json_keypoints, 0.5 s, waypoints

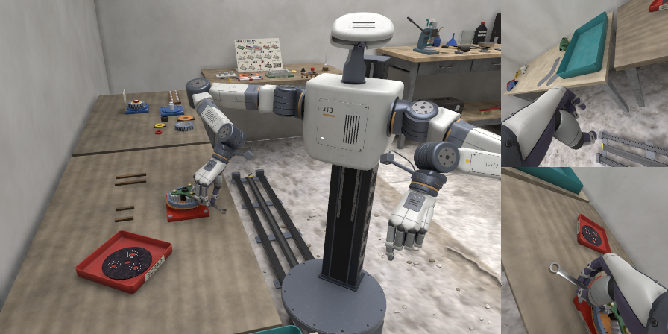R 434 -314 74, 3 -4 -100, 97 -24 4, 8, tips 15 35 125, 23 58 125, 7 58 125, -11 43 56, -22 42 51. L 499 270 163, 0 0 -100, -99 17 0, 32, tips 15 -14 124, 15 -79 126, 6 -43 74, -9 -40 66, -21 -39 60. Base. Camera 1263 345 705, -77 -47 -44, -52 86 -1
{"right": {"points": [430.3, -309.2, 193.9, 420.3, -310.2, 73.5, 447.6, -316.9, 74.5], "thumb": [14.9, 35.1, 124.8], "index": [23.2, 58.3, 124.7], "middle": [7.1, 58.4, 124.9], "ring": [-10.5, 42.7, 56.1], "little": [-21.9, 41.7, 51.3]}, "left": {"points": [499.1, 270.6, 283.0, 473.4, 274.9, 163.0, 524.5, 266.0, 163.0], "thumb": [14.6, -14.3, 124.4], "index": [15.0, -79.2, 125.6], "middle": [6.0, -43.2, 74.0], "ring": [-9.5, -40.2, 65.8], "little": [-21.1, -38.9, 59.8]}, "base": [0.0, 0.0, 0.000]}

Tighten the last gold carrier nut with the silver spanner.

{"right": {"points": [454.0, -315.2, 193.8, 448.1, -316.1, 73.6, 465.8, -325.3, 74.4], "thumb": [16.9, 53.7, 118.3], "index": [21.8, 49.9, 121.6], "middle": [6.0, 48.7, 119.9], "ring": [-10.3, 42.6, 56.2], "little": [-21.4, 41.7, 51.3]}, "left": {"points": [499.7, 271.2, 282.6, 473.4, 274.5, 162.7, 524.7, 265.6, 162.5], "thumb": [14.8, -13.8, 124.9], "index": [15.0, -79.4, 125.7], "middle": [6.0, -43.3, 74.0], "ring": [-9.5, -40.4, 65.7], "little": [-20.9, -38.9, 59.9]}, "base": [-0.1, 0.1, 0.000]}
